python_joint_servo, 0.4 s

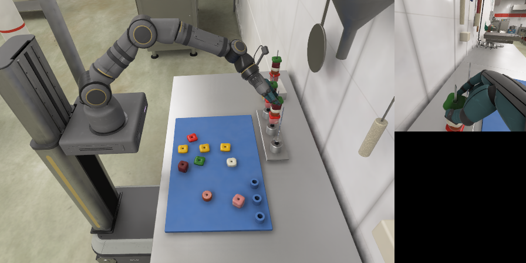R joints -20 44 -16 73 128 -45 -31, 686 -20 181, 68 0 -73, -1 -100 0, 19, tips 13 18 104, 13 62 105, 5 37 57. Torso joints 577. Base. Camera 463 -767 794, -6 70 -71, 100 1 -7
arm.servo_j([-0.352, 0.770, -0.277, 1.273, 2.242, -0.786, -0.545])
arm.gripper.move(0.019)
arm.move_thumb(0.013, 0.018, 0.104)
arm.move_index(0.013, 0.062, 0.105)
arm.move_middle(0.005, 0.037, 0.057)
torso.move(0.577)
base.move(0.000, 0.000, 0.000)

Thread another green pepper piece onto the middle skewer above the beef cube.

arm.servo_j([-0.354, 0.768, -0.278, 1.277, 2.240, -0.785, -0.542])
arm.gripper.move(0.021)
arm.move_thumb(0.013, 0.016, 0.105)
arm.move_index(0.013, 0.063, 0.105)
